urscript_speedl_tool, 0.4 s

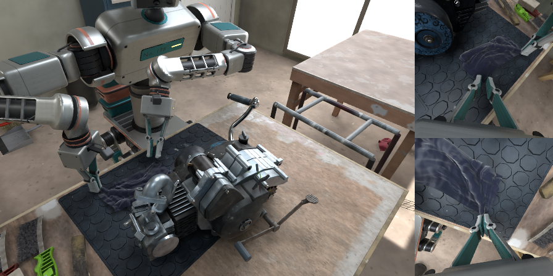R -313 630 523, 0 100 0, -19 0 -98, 1. L -157 608 651, -8 81 -59, -99 1 15, 15. Camera 654, 2 64 77, 100 -3 0

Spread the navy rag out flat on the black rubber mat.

speedl(in_tool([0.000, 0.000, 0.000, 0.00, 0.00, 0.00]), a=5) # right
rq_move(255) # right
speedl(in_tool([-0.010, 0.003, 0.041, 0.00, 0.00, -0.02]), a=5) # left
rq_move(228) # left
